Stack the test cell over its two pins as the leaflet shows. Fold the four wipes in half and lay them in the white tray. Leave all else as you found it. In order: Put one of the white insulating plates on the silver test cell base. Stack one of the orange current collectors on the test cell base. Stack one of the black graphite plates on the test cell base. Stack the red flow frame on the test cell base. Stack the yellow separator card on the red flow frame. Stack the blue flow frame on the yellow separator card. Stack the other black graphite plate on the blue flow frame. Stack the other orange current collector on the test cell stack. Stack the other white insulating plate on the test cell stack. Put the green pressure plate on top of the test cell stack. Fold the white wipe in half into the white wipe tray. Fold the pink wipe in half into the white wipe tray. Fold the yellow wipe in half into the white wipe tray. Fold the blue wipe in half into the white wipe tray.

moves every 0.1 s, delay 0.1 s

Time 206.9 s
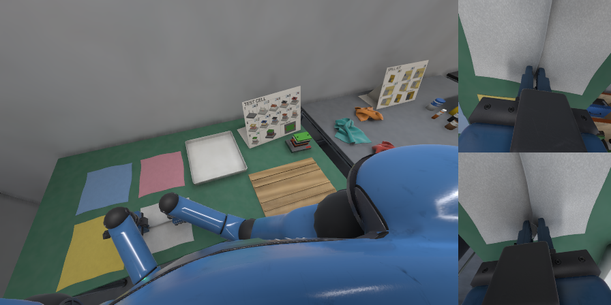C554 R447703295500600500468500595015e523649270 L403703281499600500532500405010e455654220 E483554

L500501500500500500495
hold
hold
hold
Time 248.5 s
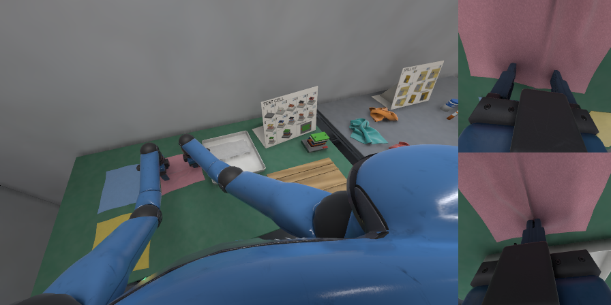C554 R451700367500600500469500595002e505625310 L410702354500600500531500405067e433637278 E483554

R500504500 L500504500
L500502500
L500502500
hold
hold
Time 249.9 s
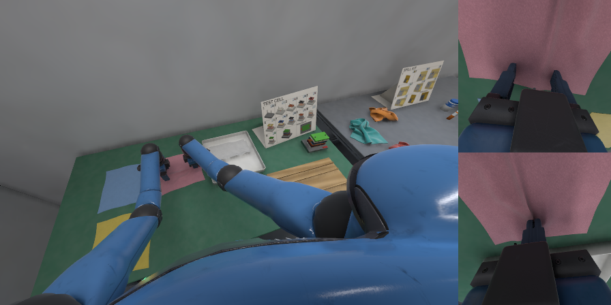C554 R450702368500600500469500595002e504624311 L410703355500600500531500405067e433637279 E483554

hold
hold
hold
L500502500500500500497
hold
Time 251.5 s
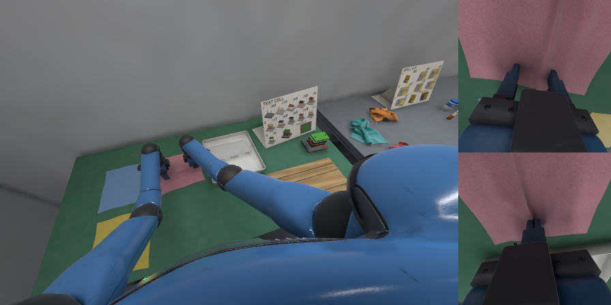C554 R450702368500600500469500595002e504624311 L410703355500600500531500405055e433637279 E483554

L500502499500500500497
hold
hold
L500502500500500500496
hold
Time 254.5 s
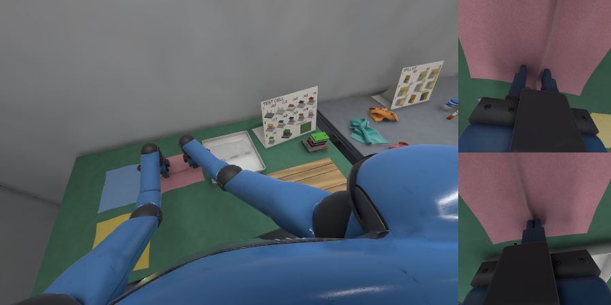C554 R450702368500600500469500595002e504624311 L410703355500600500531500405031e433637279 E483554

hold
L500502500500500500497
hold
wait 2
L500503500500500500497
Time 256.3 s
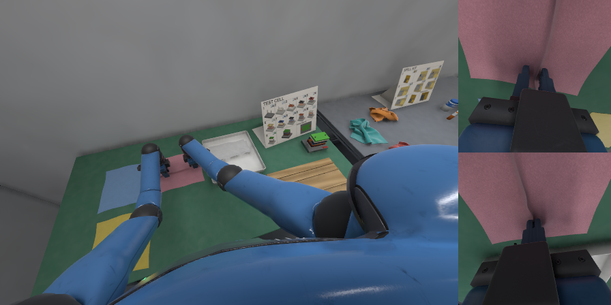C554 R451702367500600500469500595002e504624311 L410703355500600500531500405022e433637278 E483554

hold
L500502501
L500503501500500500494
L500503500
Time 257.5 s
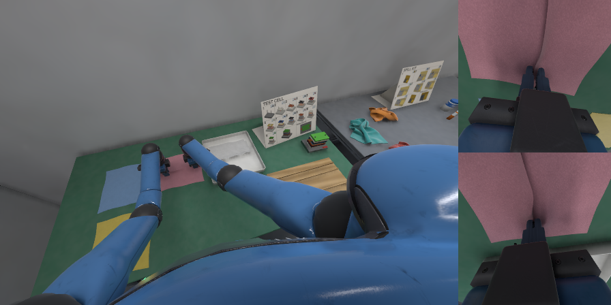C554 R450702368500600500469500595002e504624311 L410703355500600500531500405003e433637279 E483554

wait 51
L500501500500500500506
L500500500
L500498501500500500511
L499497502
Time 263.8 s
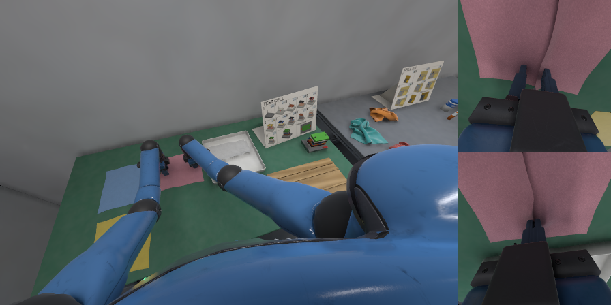C554 R451702367500600500469500595002e504624311 L409702358500600499531500405030e432634282 E483554

L500503500
L500503500
L500503500
L501504500
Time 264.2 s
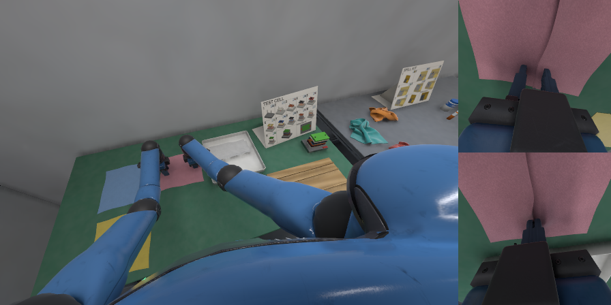C554 R451702367500600500469500595002e504624311 L408703358500600500531500405030e432634283 E483554

L501505500
hold
L500505500499500499500
hold
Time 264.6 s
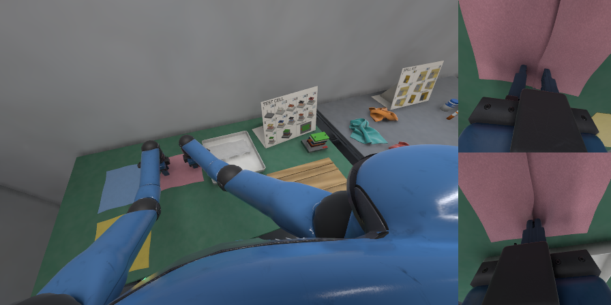C554 R450702368500600501469499595002e504624311 L408703359499600500531500405030e431634284 E483554

hold
L501505499501500500496
hold
hold
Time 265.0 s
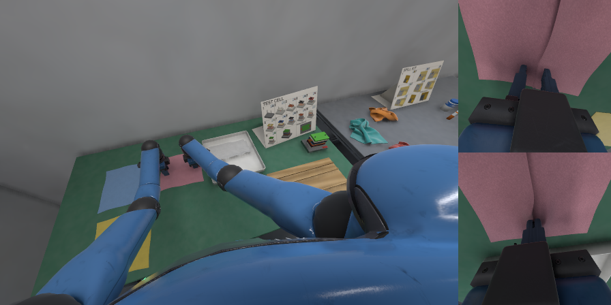C554 R450702368500600500469500595002e504624311 L408703359500600499531499405030e431634284 E483554

hold
L500505500500500500497
hold
L500505500501500500496
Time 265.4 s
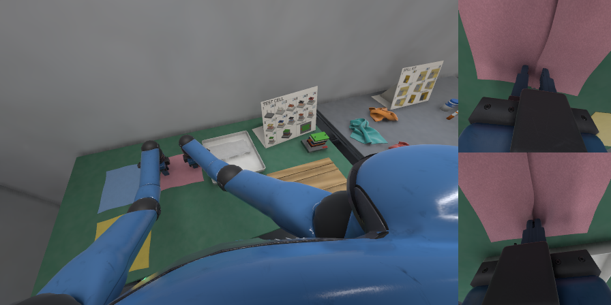C554 R450702368500600501469499595002e503624312 L408703358500600499531499405024e431634284 E483554

hold
L500505500500500500497
hold
L500505501501500500496
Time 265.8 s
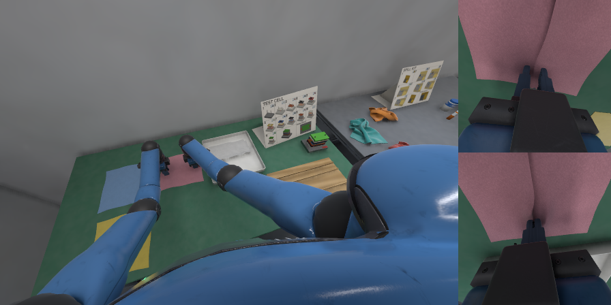C554 R450702368500600501469499595002e503624312 L408703358500600498531499405019e431634283 E483554

L500505500
L500505500501500500496
hold
L500505501500500500497
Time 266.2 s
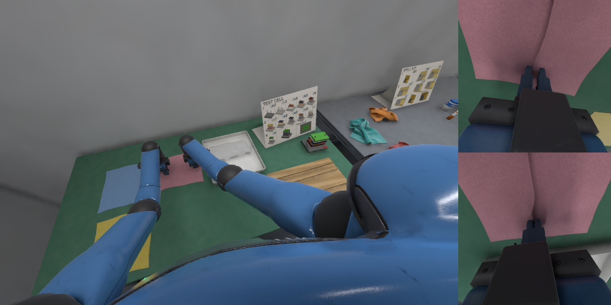C554 R450702368500600501469499595002e503624311 L409703357500600499531499405012e431635283 E483554

L500505500
L500505500501500500495
L500505500501500500495
hold
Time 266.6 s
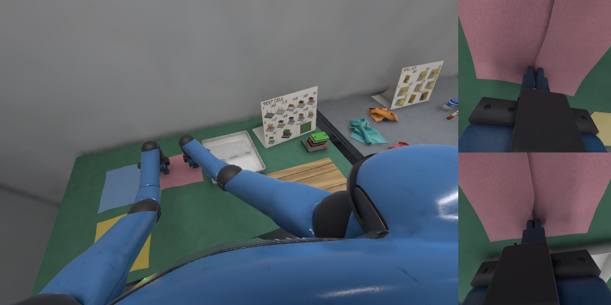C554 R450702368500600500469500595002e504624311 L409703358500600499531499405006e432635282 E483554

hold
hold
L501506498500500500490
hold
hold
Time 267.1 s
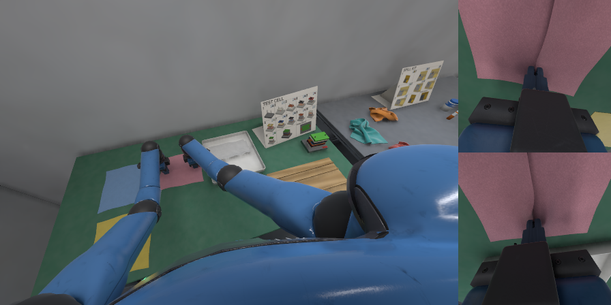C554 R450702368500600501469500595002e503624311 L409703358500600500530500405004e432635282 E483554

hold
L500507498
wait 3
R499499501 L500506498
R499497501 L500503498
R500494500 L500500497
R500493500 L500497497
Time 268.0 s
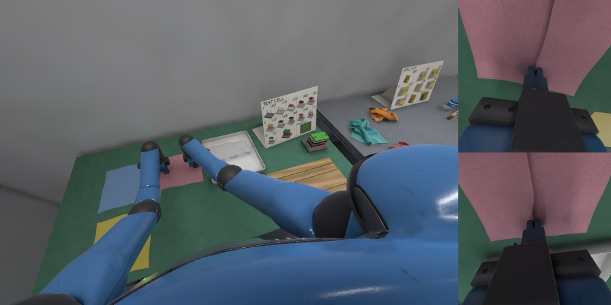C554 R450701368500600501469500595002e504624311 L409702357500600500530500405003e432635282 E483554

R500491500 L500495498499499500500
R500490500 L499493499
R500491500 L499490499
R500491500 L500490499
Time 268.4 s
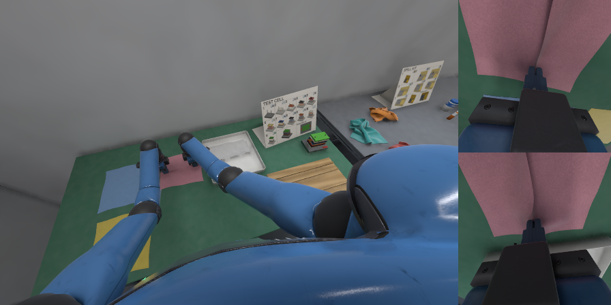C554 R451697367500600501469500595002e505625310 L409700356500600499531499405002e432636281 E483554

R501491499 L500490499
R500492499 L500491499
R500493500499500500500 L500492499
L500495499
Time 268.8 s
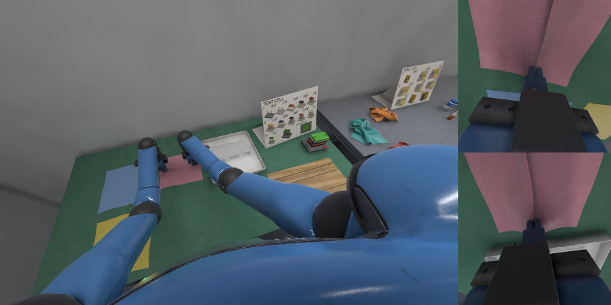C554 R451694367500600500469500595002e505626309 L409695356500600499531499405002e432636280 E483554

R500498500
hold
hold
hold
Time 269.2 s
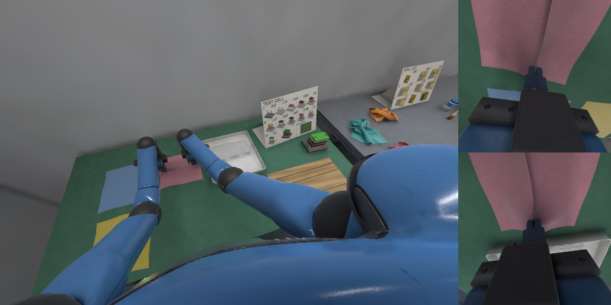C554 R450692367500600500469500595002e505625310 L409694356500600499531499405002e432636280 E483554

hold
hold
R501500500
hold
R501499499
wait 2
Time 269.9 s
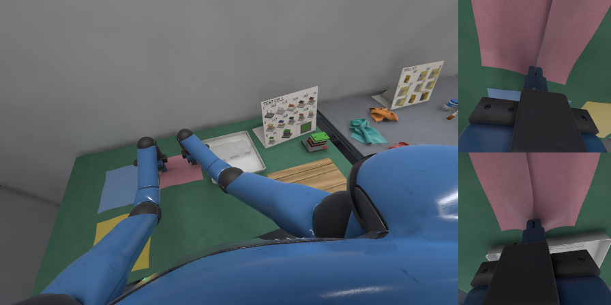C554 R451692367500600500469500595002e505626309 L409694356500600499531499405002e432636280 E483554

R500500500
L500500500500500500512
L500501500
L501502499500500500540
R500500500 L501504499501500500533
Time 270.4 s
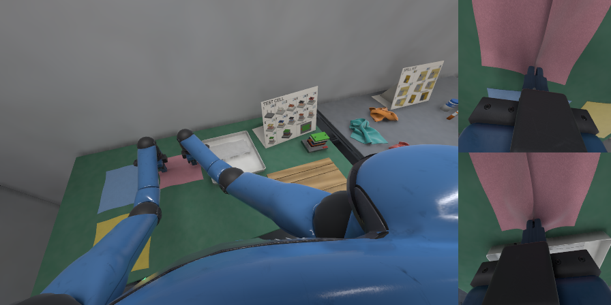C554 R451692367500600500469500595002e505626309 L409694356500600499531499405011e432636280 E483554

R500501500 L501505499501500500525
R500502500 L500505498
R500503500 L500504498
R500503500 L501503499
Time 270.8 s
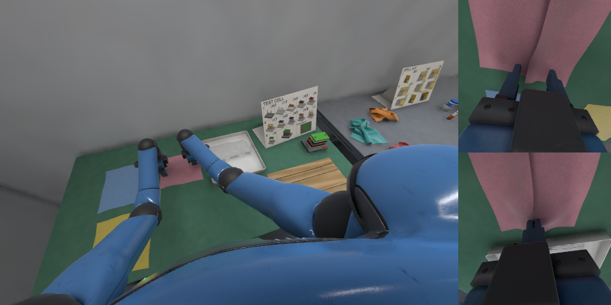C554 R451693367500600500469500595002e505626310 L409696355500600500531500405050e432637279 E483554

R500503500 L501502499
R500503499 L500502499
R500503499 L500503499
R501503499 L500505499
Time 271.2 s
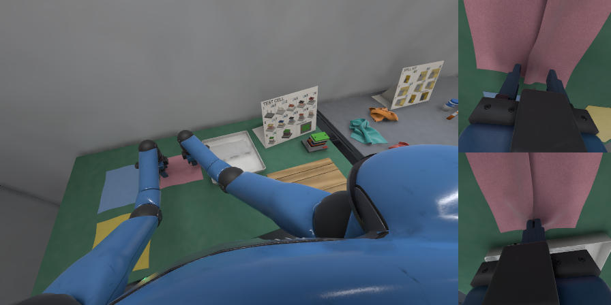C554 R451694367500600500469500595002e505625310 L409698355500600500531500405050e433637279 E483554

R500502500 L500506500
R500503500 L500507500
R500503500 L500507500
R500503500 L500506500
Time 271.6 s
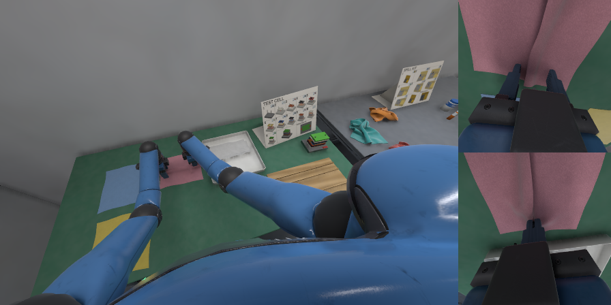C554 R451696367500600499469501595002e505625310 L409701355500600500531500405050e433637279 E483554

R500502500 L501504500
R500502500 L501504500
L500504500
hold
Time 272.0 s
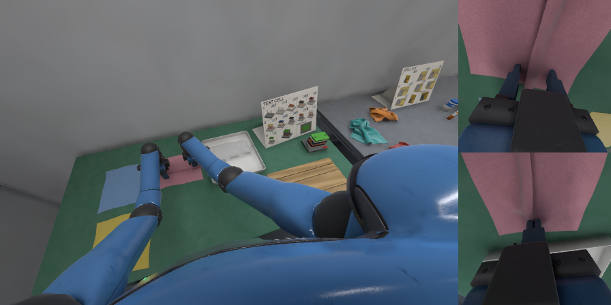C554 R451697367500600500469500595002e505625310 L409703355500600500531500405050e433637279 E483554

R500500500 L500502499
hold
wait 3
L500502499500500500504
L500502498500500500508
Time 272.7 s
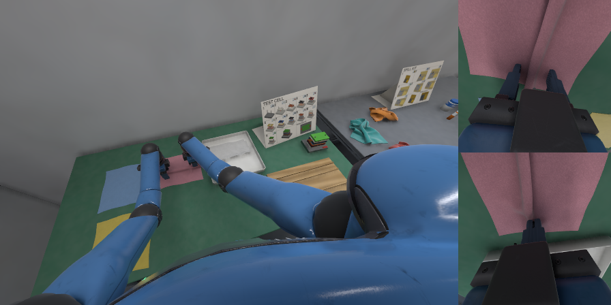C554 R451697367500600500469500595002e505625310 L409703355500600500531500405050e432637279 E483554

L501502497
L501503496500500499512
L501503496
L501503495499500500504
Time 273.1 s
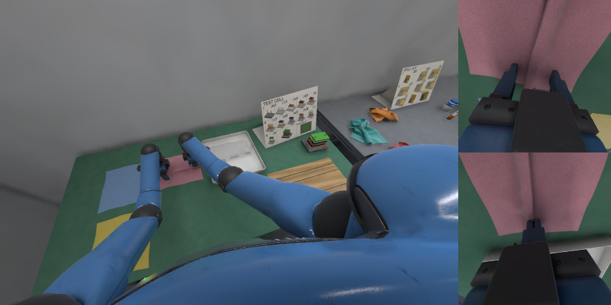C554 R451697367500600500469500595002e505625310 L409703354500600501531501405062e433638278 E483554

L501503495
L501503495500500500505
L502503495
L502503495499500500504
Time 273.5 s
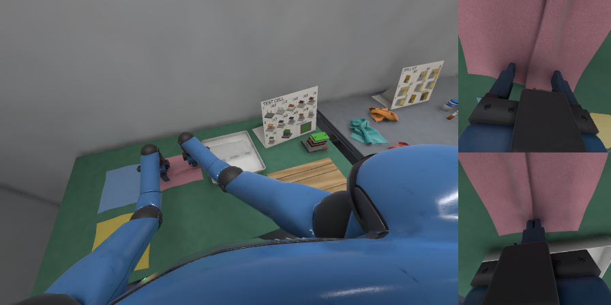C554 R451697367500600500469500595002e505625310 L410703354500600501531501405070e433638277 E483554

L502503495
L501503495500500499504
L501503495
L501503494500500500505
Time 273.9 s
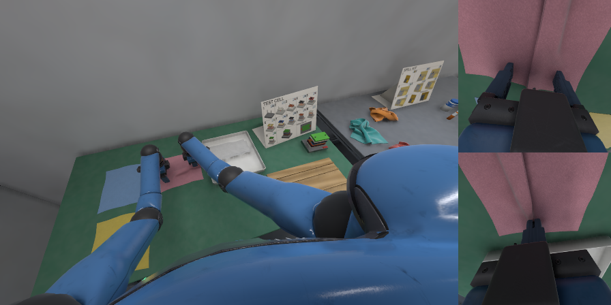C554 R451697367500600500469500595002e505625310 L410703353500600501531501405077e433639276 E483554

hold
L502503495499500500504
L502503495
L502503495
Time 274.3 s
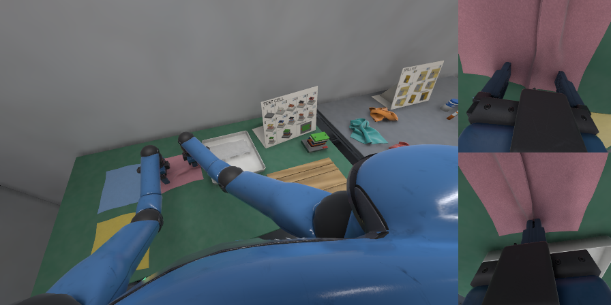C554 R451697367500600500469500595002e505625310 L410703352500600500531500405085e434640275 E483554

hold
L501503496
hold
hold
L501501497
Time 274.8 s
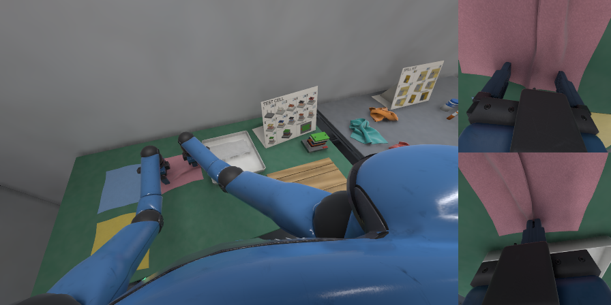C554 R451697367500600500469500595002e505625310 L410703351500600500531500405085e434640275 E483554

L501498497
L500494498
L500490500500500500497
L500490500
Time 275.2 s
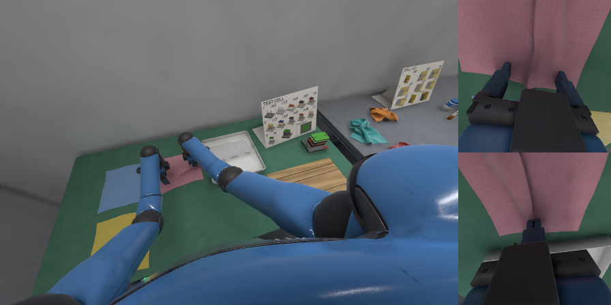C554 R451697367500600500469500595002e505625310 L411702350500600500531500405086e434640274 E483554

L500491501500500500485
L498494502
L497497504500500500486
L497499505
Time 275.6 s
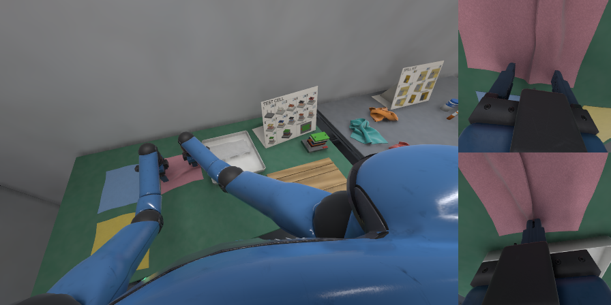C554 R451697367500600500469500595002e505625310 L410698351500600500531500405063e434640275 E483554

L497500505500500500485
L497499505
L497500505500500500494
L497501504
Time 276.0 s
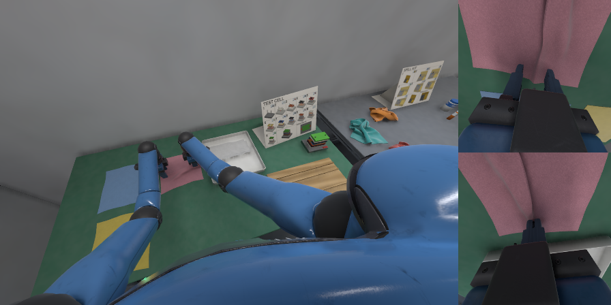C554 R451697367500600500469500595002e505625310 L409698354500600500531500405037e433638277 E483554

L498503502
L499503501
L500504500
L500505499
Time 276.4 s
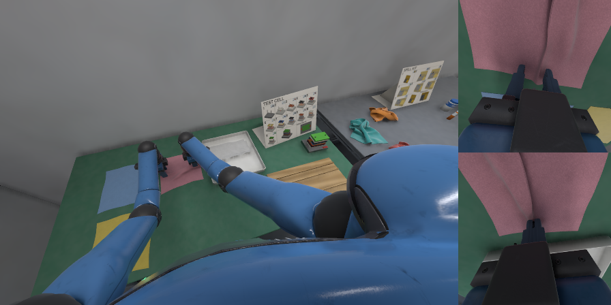C554 R451697367500600500469500595002e505625310 L408700355500600500531500405037e432637279 E483554

L500505499
L500505500
L500505500
L501504500
